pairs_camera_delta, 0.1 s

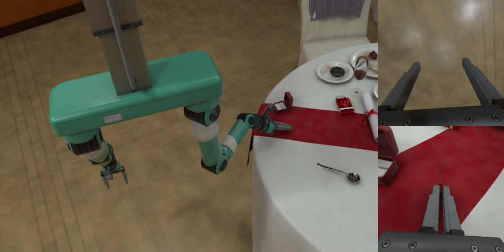R 435 5 1953, 82 11 56, 38 62 -69, 4. L -349 281 2151, 12 70 70, -97 25 -8, 80. Base. Camera 2195, -12 -70 -70

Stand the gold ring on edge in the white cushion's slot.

R: position x=+0 y=-2 z=-2 grip=-2 | L: position x=+0 y=+0 z=+0 | base forward=+0 left=+0 turn_left=+0.0
